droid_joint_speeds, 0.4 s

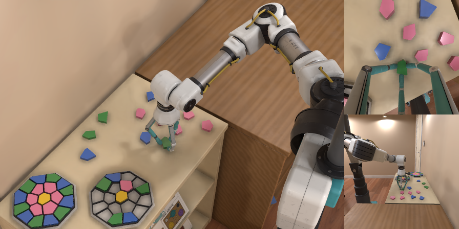R joints 79 54 -102 119 71 -74 -130, 492 -218 15, 0 0 -100, -95 -31 0, 28, tips 0 -20 199, 18 11 199, -18 10 199. Torso joints 353. Base. Camera 54 676 1418, 26 -57 -78, -90 -43 1

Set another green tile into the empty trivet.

[0.04, -0.02, 0.04, 0.03, 0.06, -0.06, 0.11, 0.92, 0.000, 0.000, 0.000, 0.000, 0.000, 0.000, 0.003, 0.000, 0.000, 0.000, 0.000, 0.000, 0.000]
